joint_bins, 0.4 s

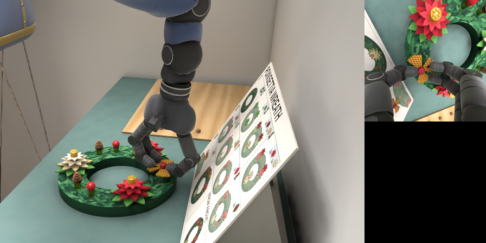R joints 100 55 -120 99 -72 11 -25, 692 -430 43, -16 7 -98, -91 37 17, 22, tips 0 -26 159, 15 18 160, -15 18 160. Torso joints 758. Base. Camera 798 -1172 476, -7 92 -40, 99 10 3

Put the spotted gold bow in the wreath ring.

127 127 128 127 129 128 128 11 128 128 128 128 128 128 128 128 128 128 128 128 128
